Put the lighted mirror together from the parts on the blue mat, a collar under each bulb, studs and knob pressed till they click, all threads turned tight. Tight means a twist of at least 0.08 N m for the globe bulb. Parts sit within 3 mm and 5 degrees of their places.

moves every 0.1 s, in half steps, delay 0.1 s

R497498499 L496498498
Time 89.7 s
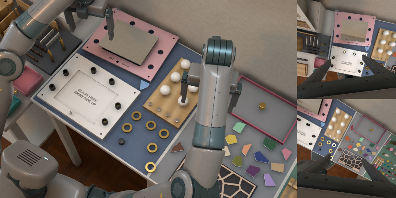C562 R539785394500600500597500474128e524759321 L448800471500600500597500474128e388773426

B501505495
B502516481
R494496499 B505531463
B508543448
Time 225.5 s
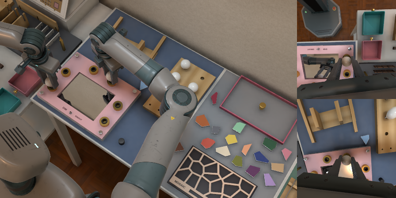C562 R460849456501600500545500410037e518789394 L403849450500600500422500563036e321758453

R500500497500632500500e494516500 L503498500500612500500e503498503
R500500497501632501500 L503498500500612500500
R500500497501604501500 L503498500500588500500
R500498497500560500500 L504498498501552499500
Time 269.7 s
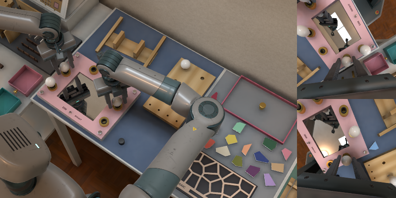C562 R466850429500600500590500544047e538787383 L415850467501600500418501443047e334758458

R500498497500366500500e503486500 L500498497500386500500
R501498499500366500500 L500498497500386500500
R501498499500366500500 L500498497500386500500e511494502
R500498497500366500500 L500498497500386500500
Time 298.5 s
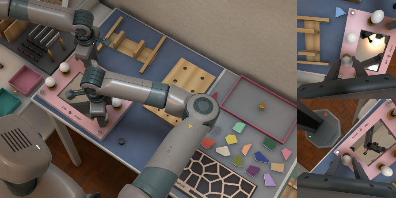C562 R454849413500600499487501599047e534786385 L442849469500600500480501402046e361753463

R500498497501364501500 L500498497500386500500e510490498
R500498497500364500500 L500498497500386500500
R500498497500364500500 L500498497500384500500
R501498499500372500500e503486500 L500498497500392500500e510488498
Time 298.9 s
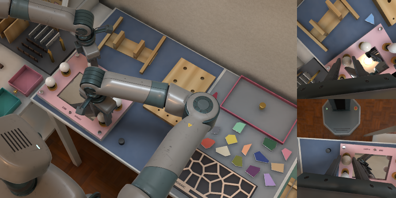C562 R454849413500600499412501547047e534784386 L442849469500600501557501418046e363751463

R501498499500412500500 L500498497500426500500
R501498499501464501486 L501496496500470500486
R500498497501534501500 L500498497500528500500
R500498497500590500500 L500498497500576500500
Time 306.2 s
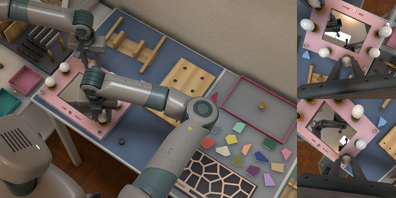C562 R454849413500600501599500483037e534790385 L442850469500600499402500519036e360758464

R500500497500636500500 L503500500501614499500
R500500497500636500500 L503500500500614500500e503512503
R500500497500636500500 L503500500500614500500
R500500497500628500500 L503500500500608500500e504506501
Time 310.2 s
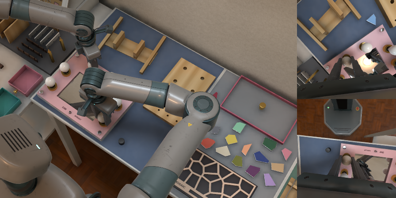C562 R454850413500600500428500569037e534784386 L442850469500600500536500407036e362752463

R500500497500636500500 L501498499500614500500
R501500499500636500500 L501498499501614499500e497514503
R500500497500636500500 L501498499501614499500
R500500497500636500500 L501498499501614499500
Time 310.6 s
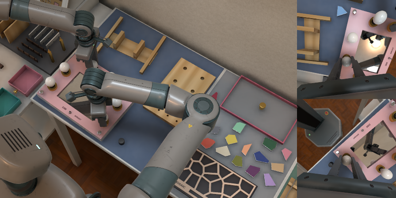C562 R454850413499600500504500600037e534786385 L442850469500600500467500406036e362755464

R500500497500636500500 L501498499500614500500e499508501
R500500497500636500500 L501498499500614500500
R500500497500636500500 L500498500501614499500
R500500497500636500500 L500498500501614499500e499510501
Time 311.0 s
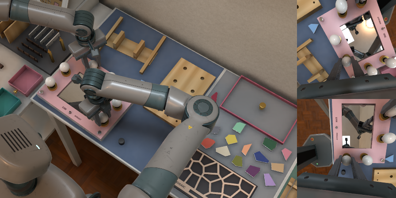C562 R454850413500600500578500563037e534788385 L442850469500600500413500450036e361756464

R500500497500636500500 L501498499501614499500
R500500497500636500500e499514499 L501498499501614499500
R500500497500636500500 L501498499501614499500
R500500497500636500500 L501498499501614499500
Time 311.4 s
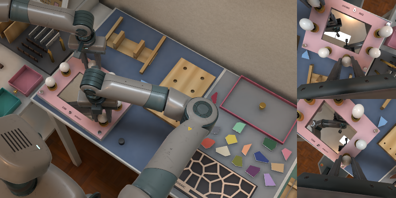C562 R454850413500600500599500484037e533791385 L442850469500600499402500519036e360758464

R500500497500636500500 L501498499501614499500e501508501
R500500497500636500500 L501498499501614499500
R500500497500636500500 L501498499500614500500
R500500497500628500500 L501498499500608500500e501508501
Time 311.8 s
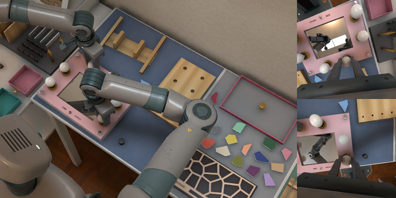C562 R454850413501600500544500410037e533795385 L442850469500600500446500584036e360760464

R500500497501588501500 L501498499500576500500
R500500497501536501510 L501498499500532500511
R500498497500466500500 L501498499500472500500
R500498497500412500500e506484500 L501498499500424500500
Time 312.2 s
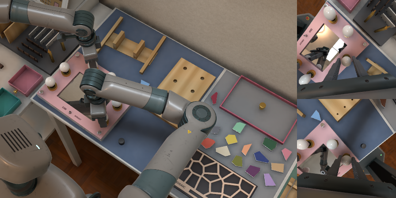C562 R454850413500600500509500400047e532797385 L442850469500600500474500596047e360760464

R501498499500378500500 L500498497500396500500
R501498499500366500500 L500498497500386500500e503494500
R500498497500364500500 L501498496500386500500
R500498497500364500500 L501498496500386500500e506494500
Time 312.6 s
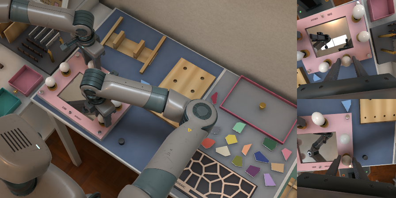C562 R454850413500600500574500432047e533794385 L442851469500600499422501563047e360760464

R500498497500364500500 L500498497500386500500
R500498497500364500500 L500498497500386500500e507488498
R501498499500364500500 L501498499501386501500
R501498499500364500500 L501496499501386501500
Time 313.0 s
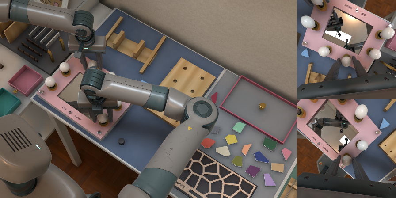C562 R454850413500600500599500510047e534791385 L442851469501600500400501497047e360758464

R501498499500364500500 L500498497500386500500
R500498497500364500500 L500498497500386500500e506494500
R500498497500364500500 L500498497500386500500
R501498496500364500500 L500496497500386500500
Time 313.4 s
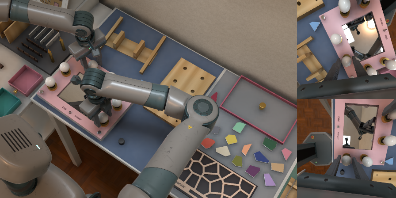C562 R454850413500600500558500582047e534788385 L442851469500600500427500432047e361757464

R501498496500364500500 L501496499500386500500e511492499
R500498497500364500500 L500498497500386500500
R501498499500364500500 L500498497500386500500e513486498
R501498499500364500500 L500498497500386500500
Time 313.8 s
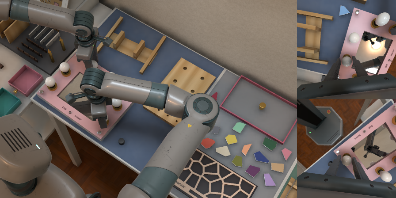C562 R454850413500600499467501594047e534786386 L442851469500600500498500400047e362754464

R501498499501364501500 L501498499500386500500
R500498497501364501500e503486500 L501498499500386500500e511492499
R500498497500364500500 L500498497500386500500
R500498497500372500500 L500496497500392500500
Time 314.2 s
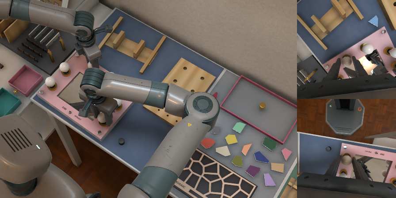C562 R454850413500600500412500547047e534784386 L442851469500600500557500418047e362753463

R500500497500412500500 L498498496499424501500
R500500497500464500486 L500498497500470500485
R501498499500534500500 L501498499500530500500e507500501
R500498497500590500500 L501498499500576500500
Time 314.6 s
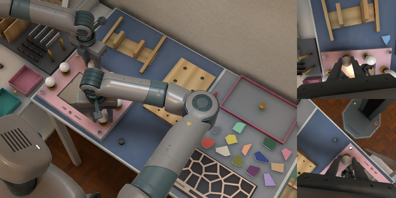C562 R454850413501600500400501503037e534782386 L442851469500600500584500446036e363752463

R500498497500624500500 L501498499500604500500
R500498497500634500500 L501498499500612500500e500514503
R500498497500636500500 L501498499500614500500
R500498497500636500500 L501498499500614500500
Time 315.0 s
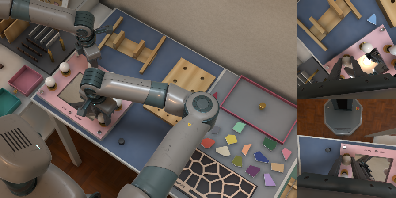C562 R454850413500600499428501569037e534784386 L442851469500600500537500407036e363753463

R500498497500636500500 L501498499501614499500e497514503
R500498497500636500500 L501498499501614499500
R500498497500636500500 L501498499501614499500
R500498497500636500500 L501498499500614500500e500514503
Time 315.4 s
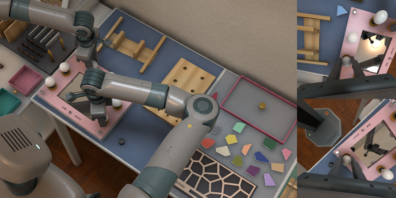C562 R454851413500600500504500600037e534786385 L442851469500600500467500406036e362755464

R500498497500636500500 L501498499500614500500
R500498497500636500500 L501498499500614500500e501508501
R500498497500636500500 L501498499500614500500
R500498497500636500500e501508499 L501498499500614500500
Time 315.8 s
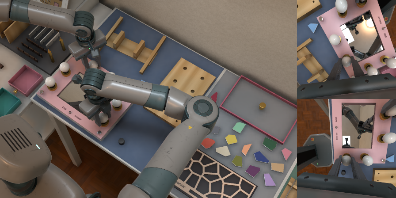C562 R454851413500600500584500554037e534790385 L442851469500600500409500458036e361757464

R500498497500636500500 L501498499501614499500
R500498497500636500500 L501498499501614499500e501508501
R500498497500636500500 L501496499500614500500
R500498497500636500500 L501496499500616500500
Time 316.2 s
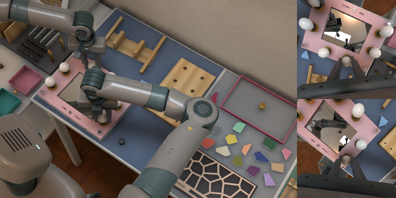C562 R454851413500600500599500483037e534791385 L442851469500600500402500519036e360758464

R500498497500636500500 L501496499501616499500e499510501
R500498497500632500500 L501496499501614499500
R500498497500618500500 L500498497500600500500
R503498497500600500500 L498498496500584500500
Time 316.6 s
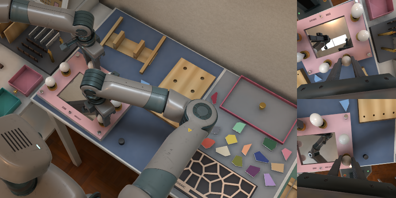C562 R454851413500600500555500417038e533794385 L442851469501600500437500578038e360760464

R501500499500580500500 L500498497500568500500e504504501
R501500499500564500500 L500498497500554500500
R500500497500542500500 L500498497500534500500
hold
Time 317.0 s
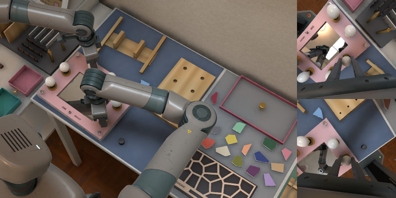C562 R454851413500600500509500400037e533797385 L442851469500600499474501596037e360760465

L500498497500506500500
hold
hold
R501498499500502500515 L500498497500502500516
hold
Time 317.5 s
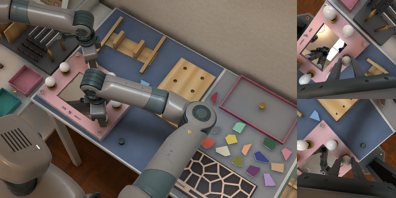C562 R454851413500600500506500400037e532797385 L442851469500600499475501597036e360761465

hold
hold
R500496497500498500500 L500496497501494501500
R500482497500490500500e504468504 L500486497501462501500
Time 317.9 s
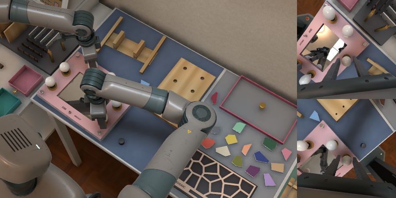C562 R454851413500600500505500400052e532797385 L442851469501600499476501597052e360761465

R500466497500480500500e507442507 L501474499500426500500
R500450497501470499500e506432508 L501462499500392500500
R501444496501466501500 L499458499500376500500
R505446491501464501500 L496456502500368500500e495466493
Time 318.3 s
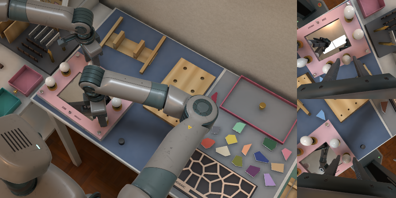C562 R454845413501600500519500402052e533789386 L442846469500600500434501575052e359758464

R513454485500464500500 L489458506500366500500e493470493
R519468479500462500500 L482464511500364500500e488470492
R524482473500462500484 L477472514500364500500e485476492
R527494470500464500500 L475480516500366500500e485480492
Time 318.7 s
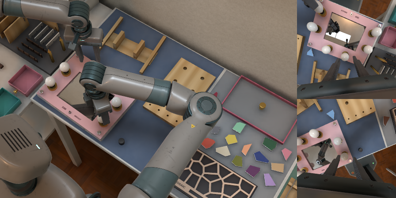C562 R456837411500600501541501409051e535783385 L440840471501600500400501501052e357752463

R531502466500464500500 L478482515500366500500e487484494
R533508463499464499500 L475486516499366501500e488486495
R536512460499462499500 L475486516500364500500e487484494
R535514461500462500500 L473490519500364500500e487484494
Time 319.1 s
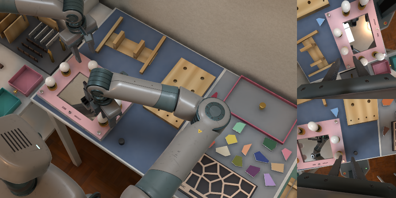C562 R463838404500600501563500422036e542783379 L435837474501600500441501419052e353748461

R533518463500464500500 L470490519500366500500e487486494
R532524464500466500500 L469490520499366501500e485486492
R529534467499472499500 L467490522499366501500e485488492
R523554475500482500500 L467492522500368500500e485488492
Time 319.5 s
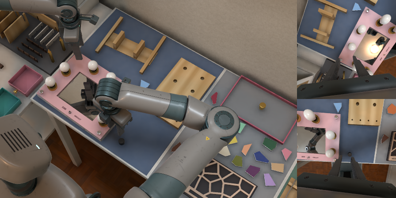C562 R468842399500600501577501436036e547786375 L430836478500600500510500401052e350745460

R515572481 L469492520501376501500
R508572488500498500500 L475492516501400501500e484510499
R503554494 L482494511500430500500e486522504
R501530499 L490496505500462500500
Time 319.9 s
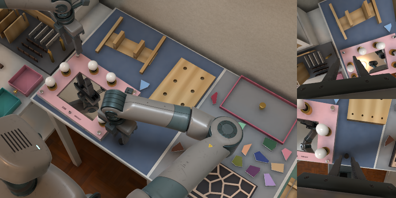C562 R470855396500600500580500440036e550795370 L424834482500600500576501435052e345745458

L496498502500484500500
hold
hold
hold
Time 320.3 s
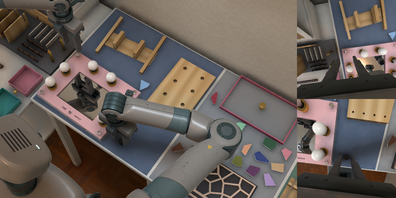C562 R470857396500600500580500440036e550797370 L424834482500600500580500441052e345746458

R500512497
R500524497
R500530497
R500524497
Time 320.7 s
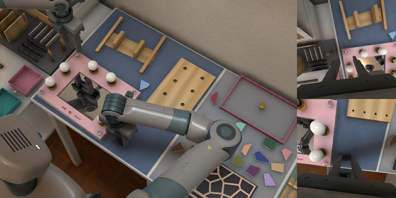C562 R470859396500600500580500440036e550798369 L424834482500600500580500440052e345746458

hold
hold
hold
R501500499500500500476
hold
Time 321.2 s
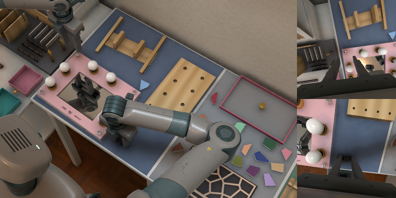C562 R470862396500600500580500440036e550800369 L424834482500600500580500440052e345746458

hold
R500498497
R500492497
R500464497
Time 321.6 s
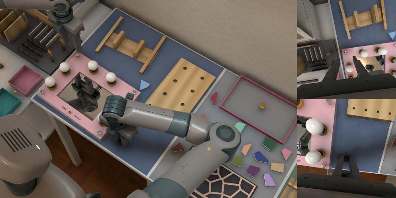C562 R470862396500600500580500440022e550800369 L424834482500600500580500440052e345746458

R500430497
R499400499
R494390500
R470402516
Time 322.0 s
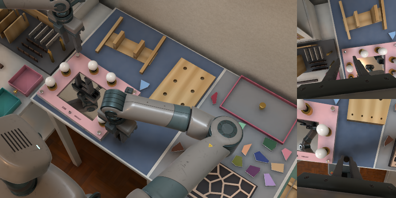C562 R470849396500600501580500440022e550794370 L424834482500600500580500440052e345746458

R442426532
R413456546
R401476554
R396490557
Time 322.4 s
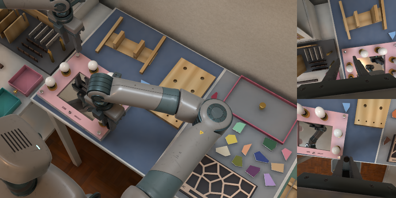C562 R459837402500600500580499440022e542783380 L424834482500600500580501440052e345746458

R396494557
R396496557 L501496496
R396498557
R396506557
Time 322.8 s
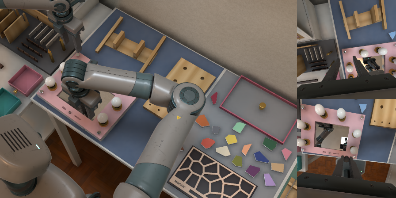C562 R440836413501600500580499440022e523781392 L424834482500600500580500440052e345746458

R401518554
R423546541
R452572527
R479578511
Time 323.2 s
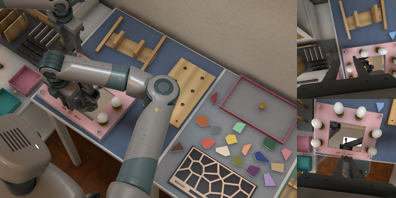C562 R424841422501600499580499440022e506782399 L424834482500600500580500440052e345746458

R495564503
R500536497
hold
hold
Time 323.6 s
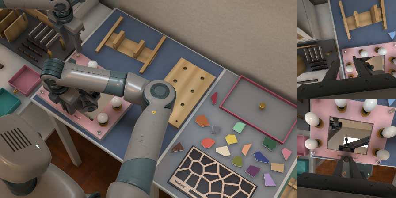C562 R422852423500600500580500440022e503790399 L424834482500600500580500440052e345746458

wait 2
R501498499
R500500500
R497500500
hold
